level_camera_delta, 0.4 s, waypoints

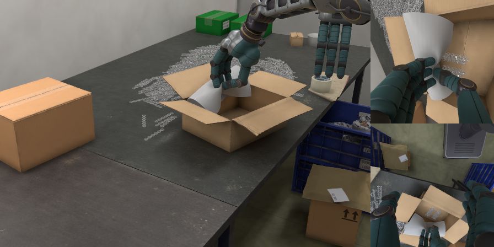R 523 501 1606, 0 100 0, -28 0 -96, 202, tips 0 -119 232, 37 116 235, 0 116 235, -37 116 235. L 162 635 1743, -32 87 37, 59 49 -64, 0, tips 0 18 231, 37 -4 232, 0 -10 236, -37 1 232. Camera 816, 1 43 90, 100 -1 0

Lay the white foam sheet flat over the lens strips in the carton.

R500500500500500500500 L536573461486500485499t500490496i500501500m500510496r500500500
